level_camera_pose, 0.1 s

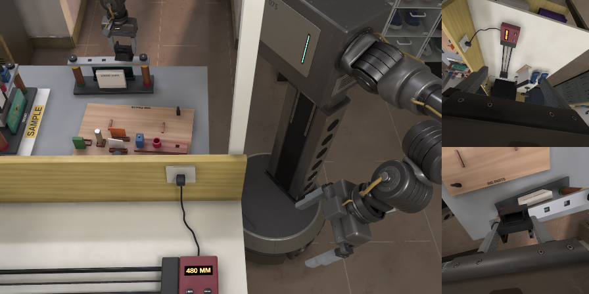R -303 1020 1154, 0 100 -1, -100 0 5, 62. L 198 757 346, -57 82 -3, 5 0 -100, 110. Base. Camera 1226, 3 81 59, 100 -4 0
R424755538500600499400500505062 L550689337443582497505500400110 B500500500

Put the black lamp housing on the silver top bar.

R421758543500600500400500495052 L549689336
